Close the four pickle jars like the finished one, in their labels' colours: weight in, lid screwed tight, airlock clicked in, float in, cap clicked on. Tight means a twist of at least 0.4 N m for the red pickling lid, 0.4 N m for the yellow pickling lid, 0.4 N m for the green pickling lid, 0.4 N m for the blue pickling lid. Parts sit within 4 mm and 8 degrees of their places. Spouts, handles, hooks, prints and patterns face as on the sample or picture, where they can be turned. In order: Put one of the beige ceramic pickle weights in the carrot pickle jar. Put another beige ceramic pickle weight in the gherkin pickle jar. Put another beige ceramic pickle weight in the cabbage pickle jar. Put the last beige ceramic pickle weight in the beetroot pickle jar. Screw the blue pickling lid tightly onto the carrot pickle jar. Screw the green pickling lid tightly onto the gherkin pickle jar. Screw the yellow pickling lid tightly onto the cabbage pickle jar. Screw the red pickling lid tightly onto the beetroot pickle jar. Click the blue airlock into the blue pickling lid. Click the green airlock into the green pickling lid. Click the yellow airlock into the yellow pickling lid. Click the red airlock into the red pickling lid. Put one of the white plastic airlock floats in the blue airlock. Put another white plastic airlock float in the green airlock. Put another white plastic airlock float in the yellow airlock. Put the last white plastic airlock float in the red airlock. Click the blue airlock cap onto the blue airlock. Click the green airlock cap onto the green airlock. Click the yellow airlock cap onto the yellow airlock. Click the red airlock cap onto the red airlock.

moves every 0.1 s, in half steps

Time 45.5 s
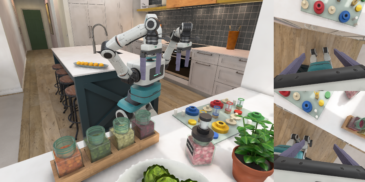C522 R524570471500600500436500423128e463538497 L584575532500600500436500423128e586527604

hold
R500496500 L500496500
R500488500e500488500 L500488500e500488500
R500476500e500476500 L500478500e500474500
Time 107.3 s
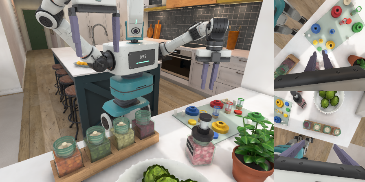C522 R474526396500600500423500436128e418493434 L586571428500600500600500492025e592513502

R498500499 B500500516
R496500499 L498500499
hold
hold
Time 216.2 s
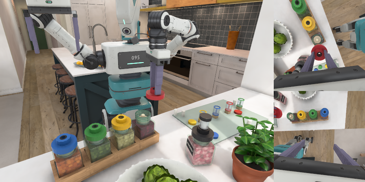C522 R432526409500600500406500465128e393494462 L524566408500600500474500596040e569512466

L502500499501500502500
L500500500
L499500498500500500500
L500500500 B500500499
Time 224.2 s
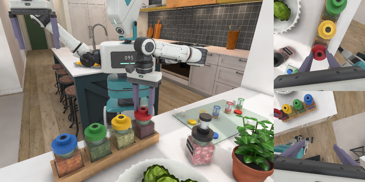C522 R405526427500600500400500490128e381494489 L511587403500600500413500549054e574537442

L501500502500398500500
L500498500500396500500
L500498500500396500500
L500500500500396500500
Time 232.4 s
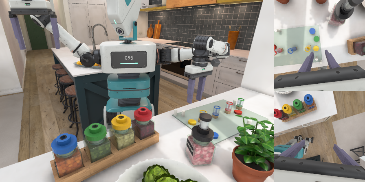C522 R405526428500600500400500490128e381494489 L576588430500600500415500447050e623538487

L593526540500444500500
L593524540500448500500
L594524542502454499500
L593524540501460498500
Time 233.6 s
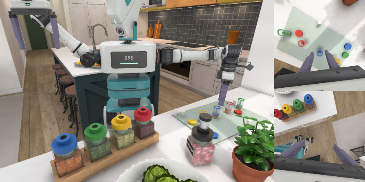C522 R405526427500600500400500490128e381494489 L616599447500600500458500409050e629550519

L490526503
L481552507
L486562508
L495556503
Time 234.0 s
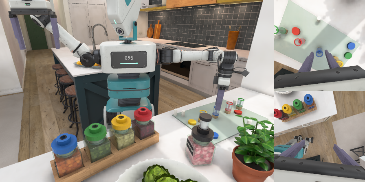C522 R405526427500600500400500490128e381494489 L613607448500600500458500409050e629551521

L500538500
L499520498
L500508500
hold
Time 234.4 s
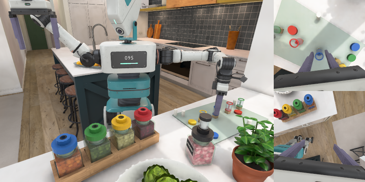C522 R405526427500600500400500490128e381494489 L613614448500600500458500409050e629551521

L500500500
L500500500500500500475
hold
hold
hold
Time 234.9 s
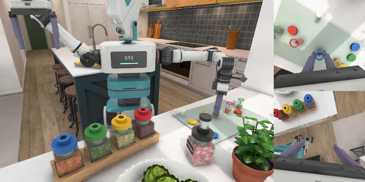C522 R405526428500600500400500490128e381494489 L613614448500600500458500409035e629551521

hold
hold
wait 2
L500488500500500500490
L500476500
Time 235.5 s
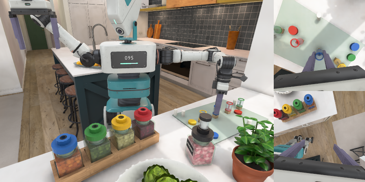C522 R405526427500600500400500490128e381494489 L613613448500600500458500409032e629551521

L499466498
L498458499
L498440499
L497422495
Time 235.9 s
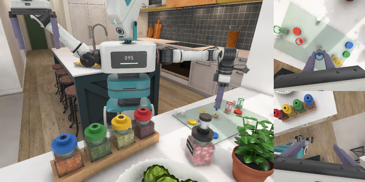C522 R405526428500600500400500490128e381494489 L613601448500600500458500409032e629550520

L483422474
L464432451
L455440437e492460422
L451446432e487456421
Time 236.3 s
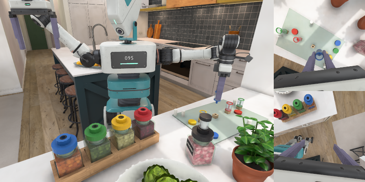C522 R405526427500600500400500490128e381494489 L605586437500600501458501409032e628544506

L453448432e481460420
L451452432e475462422
L451450430
L451450430
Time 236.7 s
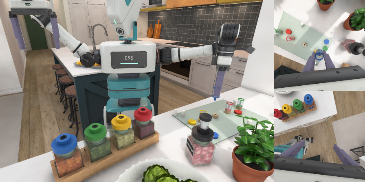C522 R405526427500600500400500490128e381494489 L594575422500600501458501409032e623535488

L451450432e456448435
L454452436e451436447
L461458444e454444458
L470468458e461458471
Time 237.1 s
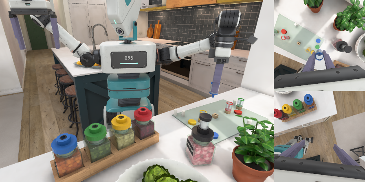C522 R405526427500600500400500490128e381494489 L584565409500600501458501409032e612523475

L484484477e478476487
L496496493
hold
hold
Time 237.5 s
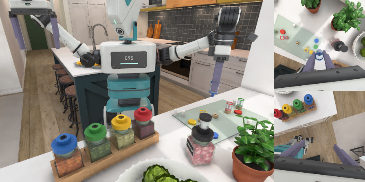C522 R405526428500600500400500490128e381494489 L583563407500600500458500409032e609520473

hold
B500500495
B500500487
B500500478
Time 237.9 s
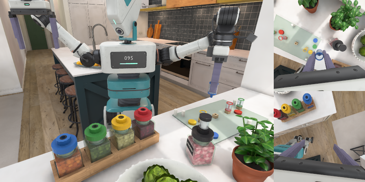C522 R403526430500600500400500493128e381494491 L580563404500600500455500410032e608520471

R498500501 L498498499 B500500469
B500500460
R498500501 L498500501 B500500453
L498500501 B500500446
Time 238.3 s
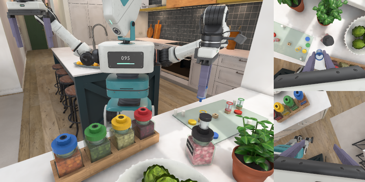C522 R391526442500600500400500506128e378494504 L564563394500600500444500417032e601520457

R499500502 B500500439
B500500433
B500500429
B500500425
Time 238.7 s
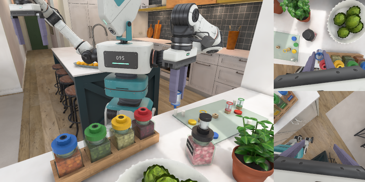C522 R378526462500600500403500524128e376494528 L539563382500600500430500429032e585520436

L500500500 B500500423
L498500501498502501500 B500500421
B500500420
B500500421
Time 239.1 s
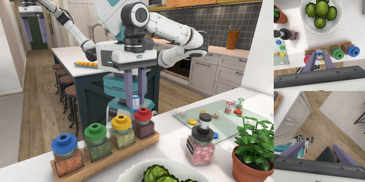C522 R366526494500600500413500549128e381494555 L499563374500600500413500451032e562520416

B500500423
B500500425
B500500428
B500500433
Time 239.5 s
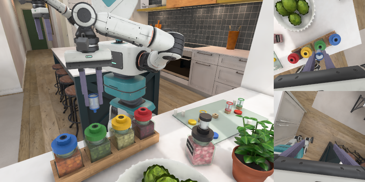C522 R363526523500600500427500568128e392494580 L465563376500600500404500472032e535520402

B500500439
L501500498 B500500446
B500500453
L502500499 B500500460
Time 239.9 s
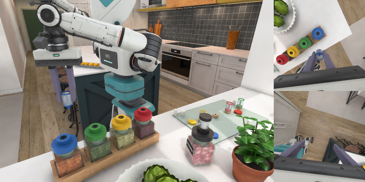C522 R365526544500600500439500579128e403494596 L442563382500600499401500488032e514520396

R499500498 B500500468
L502500499501498502500 B500500478
B500500487
R501500498 L501500498
